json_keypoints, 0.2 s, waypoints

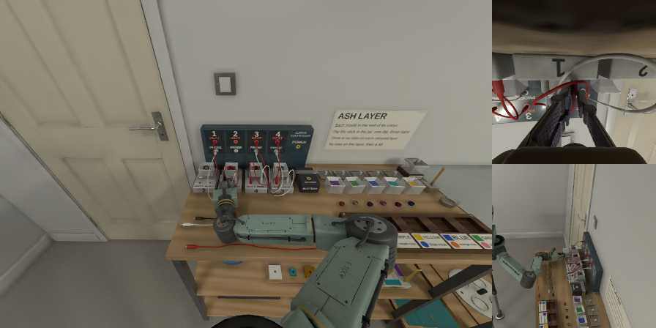R 785 101 866, 99 15 -6, -15 99 -2, 10. Base. Camera 243 2 1339, 81 1 -59, 2 -100 0
{"arm": {"points": [666.6, 83.5, 873.0, 787.4, 85.9, 866.6, 782.9, 116.0, 865.9]}, "base": [0.0, 0.0, 0.000]}

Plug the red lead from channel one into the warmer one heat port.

{"arm": {"points": [666.6, 83.6, 863.1, 786.6, 91.0, 855.9, 783.6, 111.0, 855.4]}, "base": [-0.1, 0.0, 0.000]}
